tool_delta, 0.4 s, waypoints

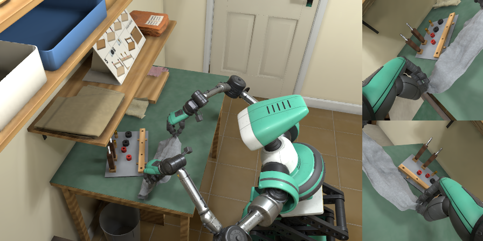R -22 1146 1159, -4 100 -1, -99 -5 -13, 0, tips 16 37 124, 22 50 126, 4 50 126, -12 47 122, -28 49 109. L -95 1144 896, -4 100 2, 77 4 -64, 0, tips 15 -41 123, 22 -51 125, 4 -50 124, -12 -47 122, -28 -49 109. Base. Camera 1286, 0 67 74, 100 0 0

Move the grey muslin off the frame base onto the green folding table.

R527429575501500500500t502520492i498487495m500494497r500501500l500500500 L532571577499501500500t502485494i498511495m500504498r500500500l500500500 B500500500
